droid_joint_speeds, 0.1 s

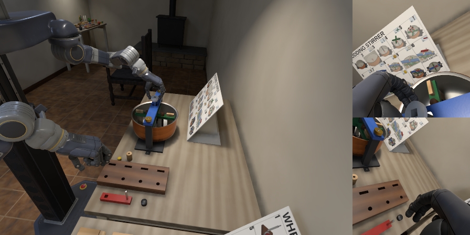R joints 78 50 -69 133 66 -92 3, 360 -200 243, 0 0 -100, 82 57 1, 44, tips 14 17 124, 24 76 125, 6 76 125, -10 40 66, -22 39 59. L joints 70 68 -80 121 42 -91 57, 452 279 233, 0 2 -100, -96 -28 -1, 34, tips 15 -21 124, 24 -70 126, 7 -69 125, -10 -42 57, -22 -41 52. Torso joints 631. Base. Camera 634 -543 696, -6 82 -57, 99 12 7

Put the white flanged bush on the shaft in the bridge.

[0.00, 0.00, 0.00, 0.00, 0.00, 0.00, 0.00, 0.54, 0.000, 0.000, 0.000, 0.000, 0.000, 0.000, 0.000, 0.000, 0.000, 0.000, 0.000, 0.000, 0.000, 0.000, 0.000, 0.08, -0.18, -0.24, -0.03, -0.25, 0.16, -0.01, 0.80, 0.000, 0.000, 0.000, 0.000, 0.000, 0.000, 0.000, 0.000, 0.000, 0.000, 0.000, 0.000, 0.000, 0.000, 0.000, 0.000, 0.000, 0.000, 0.00]
